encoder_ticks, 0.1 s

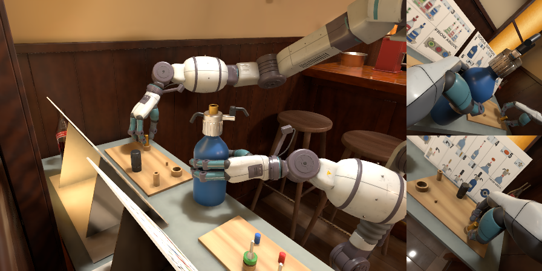R joints 33 51 -12 71 76 -63 -43, 691 -589 65, -1 -1 -100, 86 50 -1, 25, tips 21 35 153, 34 80 154, 9 80 154. L joints 9 -2 -41 102 -43 -25 123, 572 -254 126, 47 -87 -17, -88 -47 -1, 84, tips 22 -8 153, 30 -111 155, 6 -112 154. Torso joints 553. Base. Camera 845 367 498, -35 -85 -40, -93 36 3
2428,2629,1910,2854,2907,1326,1556,25,21,35,153,34,80,154,9,80,154,2149,2027,1582,3205,1562,1762,3450,84,22,-8,153,30,-111,155,6,-112,154,553,0,0,2048

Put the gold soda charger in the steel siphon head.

2429,2629,1910,2852,2907,1326,1555,18,21,39,153,34,76,154,9,75,154,2152,2028,1581,3204,1570,1756,3449,69,25,-43,150,29,-89,155,6,-100,153,553,0,0,2048
